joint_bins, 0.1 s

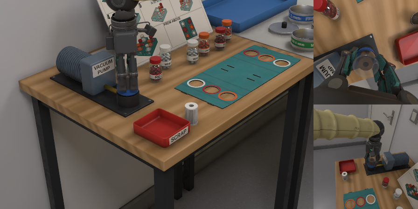R joints 115 1 41 59 -40 -68 -19, 936 49 79, 0 0 -100, -82 57 0, 52. Torso joints 583. Camera -9 778 697, 65 -57 -51, -67 -74 -3

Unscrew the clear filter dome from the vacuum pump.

125 131 136 128 118 124 90 98 128
